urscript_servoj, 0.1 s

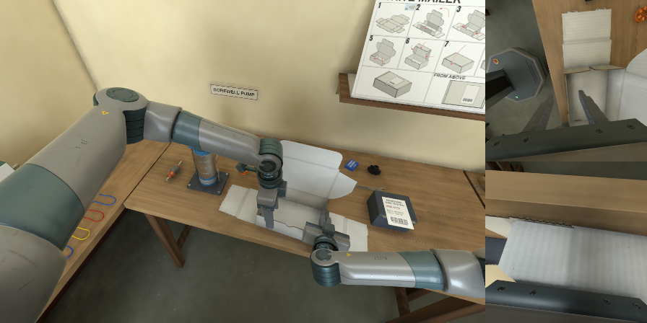R joints 50 38 -106 114 -21 -93 113, 595 -222 38, 89 -20 -41, 22 97 0, 2. L joints 85 15 -108 102 82 -64 -11, 524 -29 104, -2 -13 -99, 99 -16 0, 63. Torso joints 781. Base. Camera 135 11 729, 70 10 -71, 15 -99 0
servoj([0.8812, 0.6605, -1.8548, 1.9887, -0.3649, -1.6187, 1.9749]) # right
rq_move(251) # right
servoj([1.4853, 0.2698, -1.8898, 1.7845, 1.4358, -1.1227, -0.1886]) # left
rq_move(129) # left
set_torso([0.781])
set_base([0.000, 0.000, 0.0000])

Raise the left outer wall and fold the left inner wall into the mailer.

servoj([0.8780, 0.6583, -1.8573, 1.9789, -0.3642, -1.6115, 1.9784]) # right
rq_move(255) # right
servoj([1.5097, 0.3344, -1.8776, 1.8310, 1.4384, -1.1522, -0.0101]) # left
set_base([0.000, 0.000, -0.0002])
